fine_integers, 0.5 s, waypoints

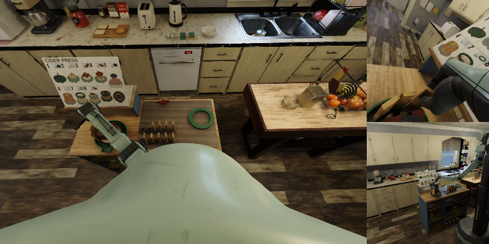R 531 598 975, 5 7 -100, 60 79 8, 0, tips 21 44 148, 22 66 150, 8 54 76, -14 52 67. Base. Camera 96 2 1743, 50 1 -87, 3 -100 0
53136,59812,97478,9920,29536,1209,0,2064,4397,14776,2233,6597,15049,808,5440,7586,-1423,5192,6702,0,0,0

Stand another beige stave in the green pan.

53345,59876,96003,9484,29793,1283,0,2219,5386,14466,2381,5581,14705,805,5358,7627,-1421,5201,6704,3,-1,1
